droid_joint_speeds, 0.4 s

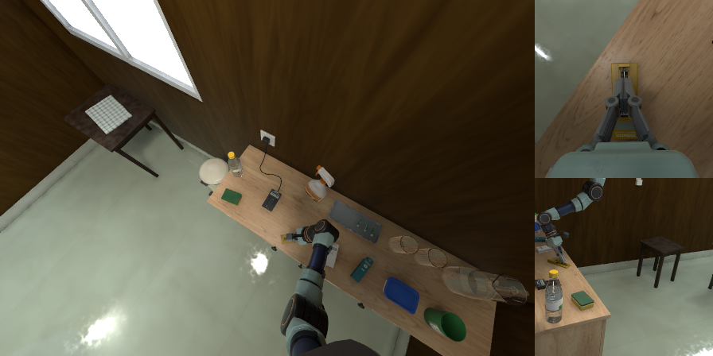R joints 45 7 61 23 -87 48, 262 -134 835, 7 49 -87, 99 -14 0, 0. Torso joints 489. Base. Camera 254 -16 1746, 35 -10 -93, -28 -96 0

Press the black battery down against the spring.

[0.02, -0.10, 0.44, 0.01, -0.33, 0.11, 0.58, 0.002, 0.000, 0.000, 0.000]
